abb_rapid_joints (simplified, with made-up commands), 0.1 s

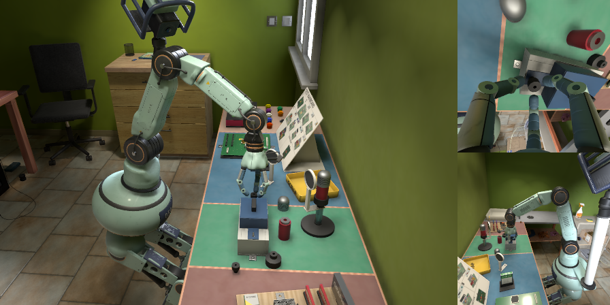R joints 11 6 106 -13 52 94, 426 -135 107, 3 -23 -97, -11 -97 23, 35, tips 0 -25 146, 22 13 147, -22 13 146. Torso joints 127. Base. Camera 557 -1151 820, -19 86 -48, 98 20 -2
MoveAbsJ [10.7,6.5,106.4,-13.4,51.8,93.8], v10, fine, tool0;
g_MoveTo 34.7;
Set_thumb [0.0,-25.2,146.4];
Set_index [21.9,12.9,146.9];
Set_middle [-21.9,12.9,146.3];
Set_torso [127.0];
Set_base [0.0,0.0,0.0];

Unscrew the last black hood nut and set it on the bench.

MoveAbsJ [10.8,6.7,106.6,-13.4,51.5,108.9], v30, fine, tool0;
g_MoveTo 34.5;
Set_thumb [0.0,-25.3,146.4];
Set_index [22.2,12.5,146.9];
Set_middle [-21.4,12.4,146.4];
Set_base [0.0,0.2,0.0];
